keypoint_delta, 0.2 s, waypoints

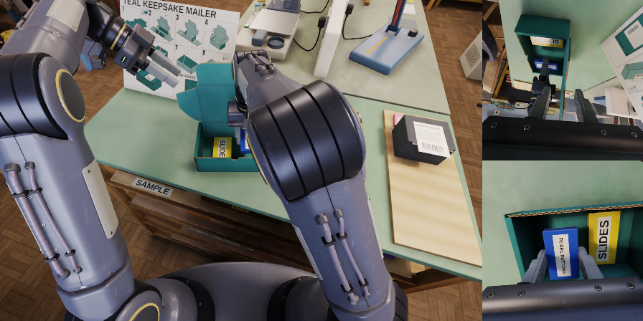R 23 508 437, 1 100 0, -100 1 -1, 48. L -164 346 500, 71 70 -1, -1 3 100, 37. Base. Head 0 54. Camera 576, 0 81 58, 100 0 0

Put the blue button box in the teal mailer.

R500540502494500500503499500 L500500500501500500501500500 B500500500
